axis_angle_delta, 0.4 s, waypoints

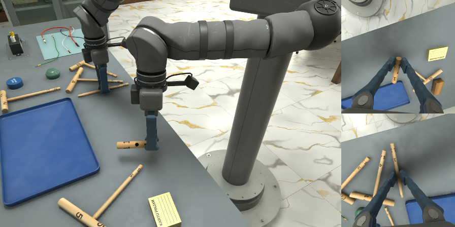R 379 -485 13, 0 0 -100, 61 79 0, 8. L 567 -184 59, 14 5 -99, 87 48 14, 16. Camera 952 50 526, -69 -33 -64, -44 90 1

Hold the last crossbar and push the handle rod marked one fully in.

right position: 0.0 0.0 -0.2; gripper: 0.0
left position: 0.7 0.8 0.0; rotation: 0.22 -0.41 -0.88 27.8; gripper: 0.0
